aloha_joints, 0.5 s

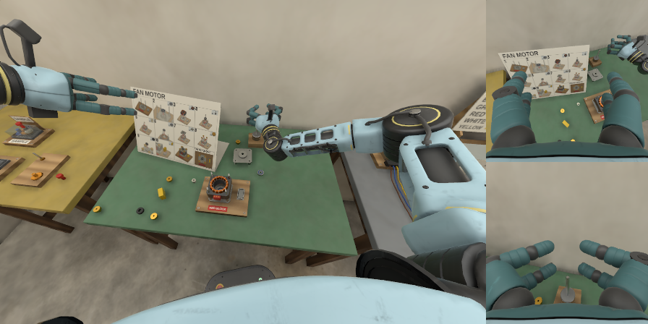R joints 89 38 -122 96 -22 -66 -144, 676 -184 1056, 100 -2 1, -2 -100 0, 30, tips 19 -23 109, 19 23 109, -19 23 109, -19 -23 109. L joints 45 57 -9 120 -101 81 -83, 519 230 1240, 67 -47 -57, -58 -82 0, 112, tips 19 66 131, 19 -66 131, -19 -66 131, -19 66 131. Torso joints 750. Base. Camera 128 -12 1443, 60 -11 -79, -17 -99 0
[0.778, 0.994, -0.150, 2.097, -1.759, 1.415, -1.455, 1.00, 0.019, 0.066, 0.131, 0.019, -0.066, 0.131, -0.019, -0.066, 0.131, -0.019, 0.066, 0.131, 1.560, 0.665, -2.134, 1.684, -0.377, -1.156, -2.510, 0.27, 0.019, -0.023, 0.109, 0.019, 0.023, 0.109, -0.019, 0.023, 0.109, -0.019, -0.023, 0.109, 0.750, 0.000, 0.000, 0.000]

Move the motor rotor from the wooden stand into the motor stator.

[0.782, 0.994, -0.150, 2.096, -1.757, 1.417, -1.455, 1.00, 0.019, 0.066, 0.131, 0.019, -0.066, 0.131, -0.019, -0.066, 0.131, -0.019, 0.066, 0.131, 1.303, 0.500, -2.175, 1.367, -0.531, -1.176, -2.313, 0.27, 0.019, -0.023, 0.109, 0.019, 0.023, 0.109, -0.019, 0.023, 0.109, -0.019, -0.023, 0.110, 0.749, 0.000, 0.000, 0.000]
